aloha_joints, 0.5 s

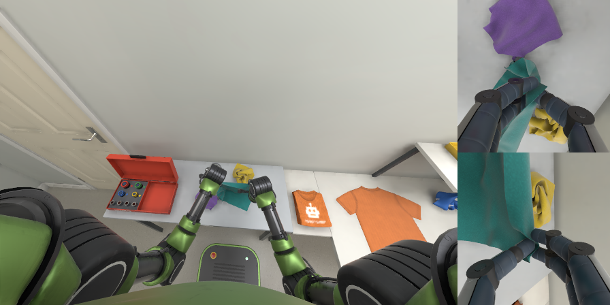R joints -22 -10 113 1 -100 19, 473 -90 139, 68 6 -73, 73 3 68, 0, tips 0 -7 145, 12 5 147, -12 2 146. L joints -23 -4 110 -23 -73 -142, 473 101 141, 0 -1 -100, 97 25 -1, 0, tips 0 3 145, 12 -3 147, -12 -5 147. Torso joints 744. Base. Camera 106 6 941, 59 5 -81, 8 -100 0
[-0.394, -0.072, 1.914, -0.408, -1.277, -2.483, 0.00, 0.000, 0.003, 0.145, 0.012, -0.003, 0.147, -0.012, -0.005, 0.147, -0.384, -0.170, 1.970, 0.013, -1.744, 0.325, 0.00, 0.000, -0.007, 0.145, 0.012, 0.005, 0.147, -0.012, 0.002, 0.146, 0.744, 0.000, 0.000, 0.000]

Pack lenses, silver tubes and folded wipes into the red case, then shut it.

[-0.362, -0.003, 1.738, -0.407, -1.164, -2.468, 0.00, 0.000, -0.020, 0.132, 0.012, 0.014, 0.138, -0.012, 0.014, 0.138, -0.345, -0.085, 1.794, 0.020, -1.672, 0.285, 0.00, 0.000, 0.013, 0.134, 0.012, -0.013, 0.138, -0.012, -0.013, 0.138, 0.745, 0.000, 0.000, 0.000]
